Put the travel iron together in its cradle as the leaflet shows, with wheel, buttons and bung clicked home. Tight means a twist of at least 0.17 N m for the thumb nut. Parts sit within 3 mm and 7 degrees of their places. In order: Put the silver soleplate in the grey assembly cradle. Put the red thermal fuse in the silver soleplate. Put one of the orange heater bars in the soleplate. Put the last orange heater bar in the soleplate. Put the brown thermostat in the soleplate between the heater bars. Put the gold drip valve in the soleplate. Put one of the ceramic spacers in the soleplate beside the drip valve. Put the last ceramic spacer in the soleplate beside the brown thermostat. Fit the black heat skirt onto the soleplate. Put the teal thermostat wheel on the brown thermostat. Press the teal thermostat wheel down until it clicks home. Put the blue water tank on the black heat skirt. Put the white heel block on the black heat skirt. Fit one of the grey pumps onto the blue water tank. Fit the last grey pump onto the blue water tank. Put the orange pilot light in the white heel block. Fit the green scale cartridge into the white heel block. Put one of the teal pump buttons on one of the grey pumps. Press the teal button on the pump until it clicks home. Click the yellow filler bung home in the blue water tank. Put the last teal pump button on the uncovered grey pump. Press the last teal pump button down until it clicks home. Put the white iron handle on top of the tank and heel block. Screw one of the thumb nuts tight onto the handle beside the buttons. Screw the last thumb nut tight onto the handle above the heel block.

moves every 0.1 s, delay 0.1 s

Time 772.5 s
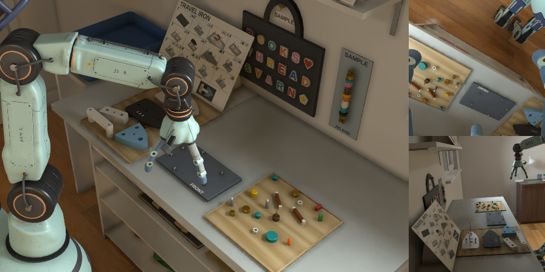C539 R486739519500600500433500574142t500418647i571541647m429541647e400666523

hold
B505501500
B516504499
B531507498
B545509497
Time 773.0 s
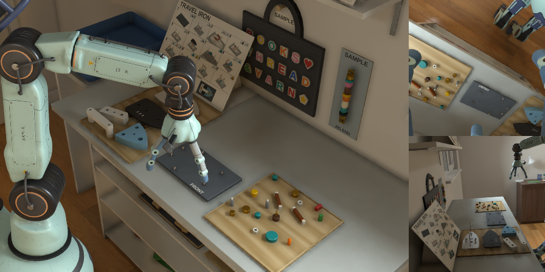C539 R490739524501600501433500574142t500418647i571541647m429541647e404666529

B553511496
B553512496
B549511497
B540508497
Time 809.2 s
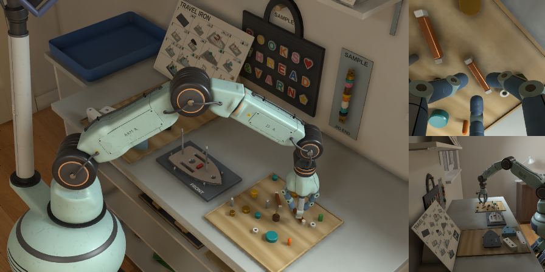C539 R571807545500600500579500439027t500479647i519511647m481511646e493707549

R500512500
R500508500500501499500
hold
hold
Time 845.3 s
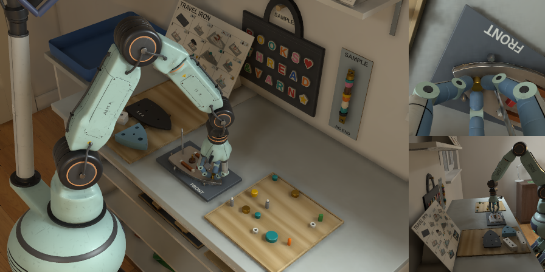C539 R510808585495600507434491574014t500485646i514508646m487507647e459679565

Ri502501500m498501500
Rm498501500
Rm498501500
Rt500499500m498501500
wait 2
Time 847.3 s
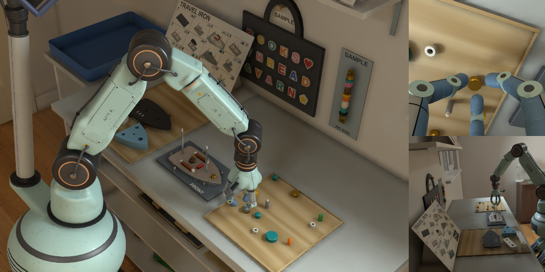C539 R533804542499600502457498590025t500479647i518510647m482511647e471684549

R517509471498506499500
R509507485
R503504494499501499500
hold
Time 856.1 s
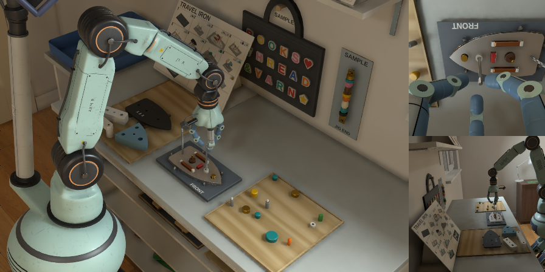C539 R507777590501600500483500598025t500480647i517510647m482510646e439670559

R544508470500511500500
R550518466500513500500
R552523463500514500500
R552523463500514500500
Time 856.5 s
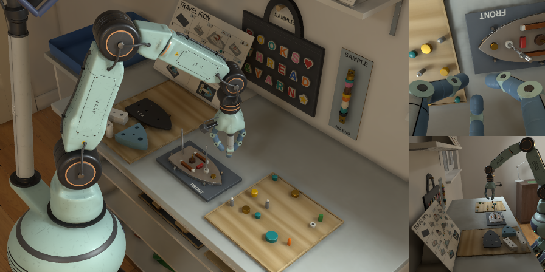C539 R529782574500600501502499600025t500480647i517510647m482510646e455676559

R552523463499514499500
R553524463499514499500
R553524463499514499500
R553523463500514499500
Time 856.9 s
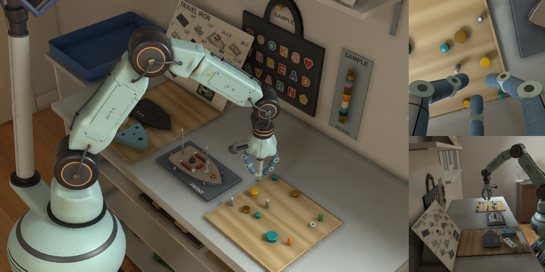C539 R548790560500600500520500598025t500480647i517510647m482510646e475688555

R553523463500514499500
R552524464500513499500
R548524467499512499500
R543522471499511499500
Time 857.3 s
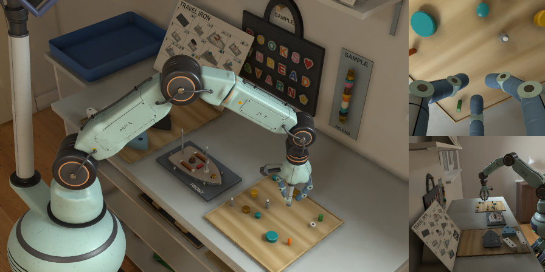C539 R571800544499600500539500592025t500480647i517510647m482510646e493707547

R529517480500508499500
R517513489500505499500
R507506496
R502503499
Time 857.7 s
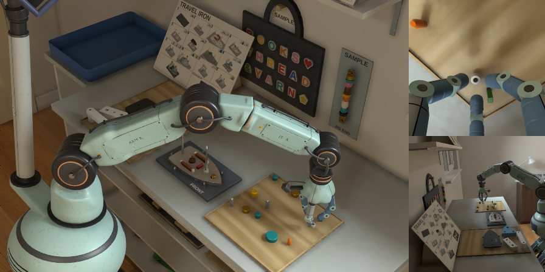C539 R581806536499600500549500587025t500480647i517510647m482510646e499717543

hold
hold
R500505500500500499500
R500510501
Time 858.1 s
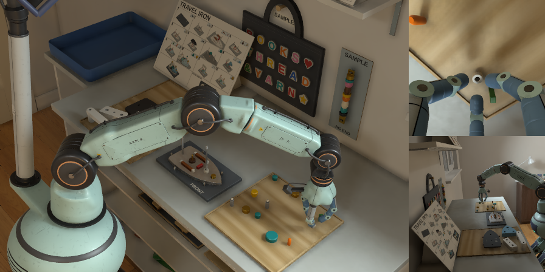C539 R582807536500600500549500587025t500480647i517510647m482510646e499717543

R500513501
R500512500
R500507500
hold
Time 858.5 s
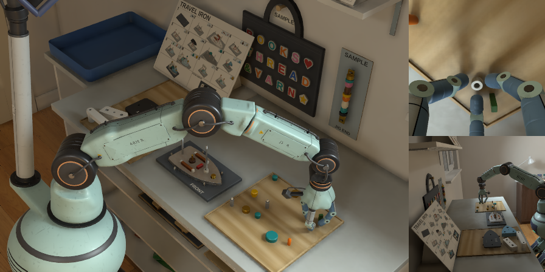C539 R582812536501600500549500587025t500480647i517510647m482510646e500719543

hold
Rt500505500i496497500m504498500
hold
Rt500505500i495497500m504498500
Rt500505500i495497500m504498500
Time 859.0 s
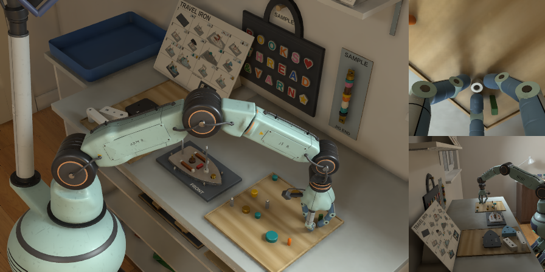C539 R582812536501600500549500587018t500484647i514508647m485509647e500719543

Rt500504500m504498500
Rt500501499i498499499m501499499
Rt500504497i494497496m505497497
Rt500507496i491495494m508495495
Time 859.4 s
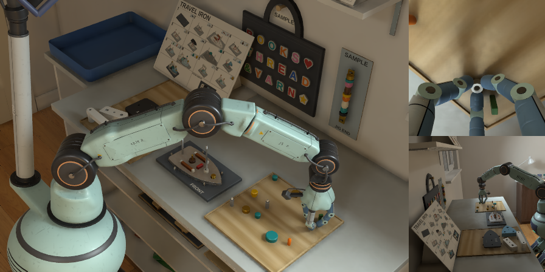C539 R582812536501600500549500587013t500486647i512507647m486508647e500719543

Ri492495495
hold
Rm508496496
hold
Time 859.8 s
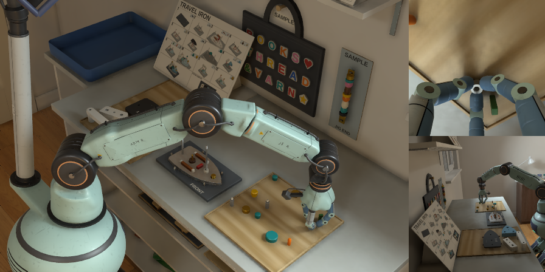C539 R582812536501600500549500587011t500487646i511506646m487507646e500719544

hold
R497494502
R492487506
R480480516
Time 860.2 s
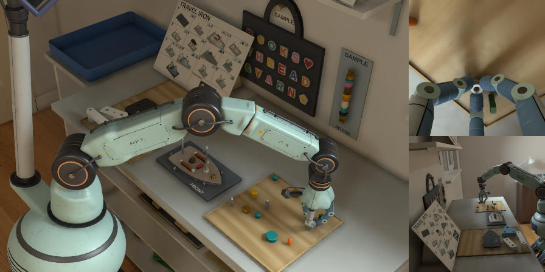C539 R580809537501600500549500587011t500487646i511506646m487507646e499716544

R468477525
R458477533
R453479536
R451480538
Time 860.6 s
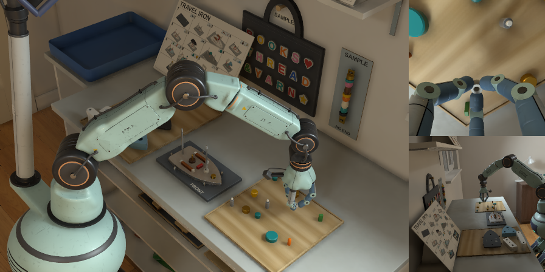C539 R564800551502600500549499587011t500487646i511506646m487507646e486698552

R451481538
R450481539500499501500
R450480539
R450480539
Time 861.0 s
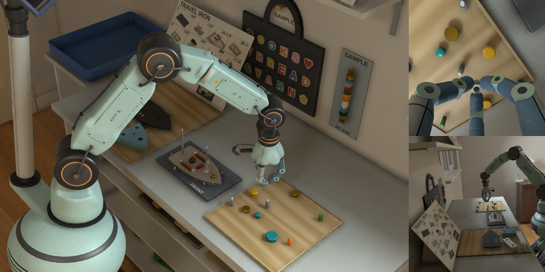C539 R540791569502600500548499588011t500487646i511506646m487507646e468683559

R451481539
R451481538
R451481538
R452481538
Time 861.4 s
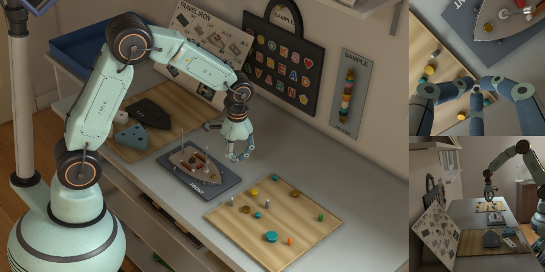C539 R521784584502600500548499588011t500487646i511506646m487507646e451674561

R451480540
R451480539
R451481539
R454484537
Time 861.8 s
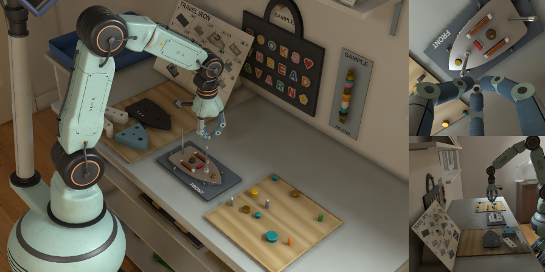C539 R499775601502600500548500588011t500487646i511506646m487507646e436669559

R458489535
R467501527
R478512518
R489516510
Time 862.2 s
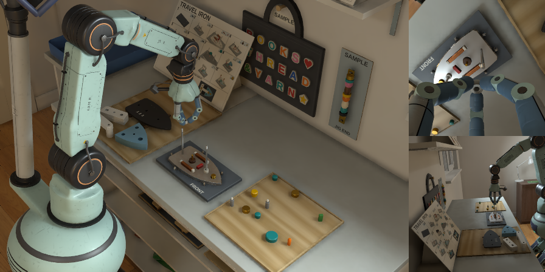C539 R485775613501600500548500588011t500487646i511506646m487507646e432668559

R497514503501500500500t500505498i493496497m509496496
R500509500
hold
hold
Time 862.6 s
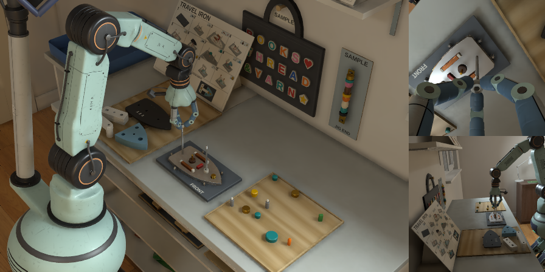C539 R484779613501600500548499588011t500487646i512506647m488507646e434669560

hold
R500501500
R500503500500500501500
R500504501
R501504501
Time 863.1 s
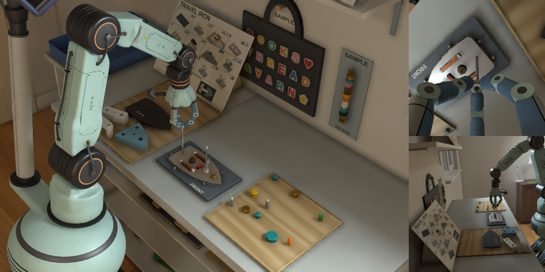C539 R484780614500600500548499588011t500487646i512506647m488507646e434669561

R500504500
R500504499
hold
R500501500
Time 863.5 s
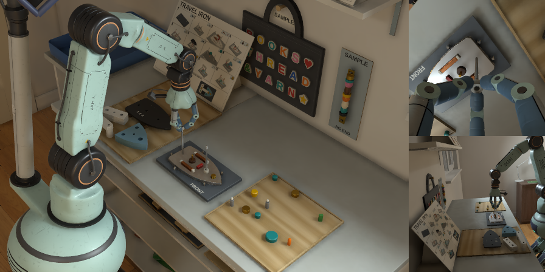C539 R484782614500600500548499588011t500487646i512506647m488507646e435669562

Rm507496496
hold
hold
R500507500
